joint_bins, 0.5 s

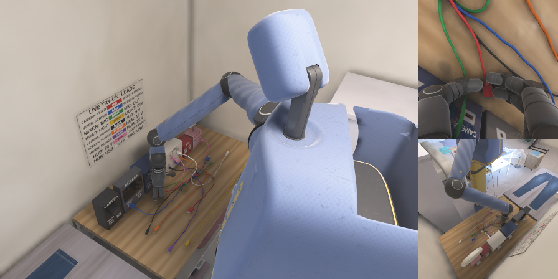R joints 58 63 -94 99 -57 -20 9, 604 -479 5, 4 0 -100, -36 93 -1, 11, tips 0 -22 158, 15 5 160, -15 19 160. Torso joints 913. Base. Camera 96 514 1234, 19 -76 -61, -96 -28 4

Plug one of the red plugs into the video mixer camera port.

129 129 129 129 126 128 129 0 128 129 128 128 127 128 128 126 129 128 128 128 128
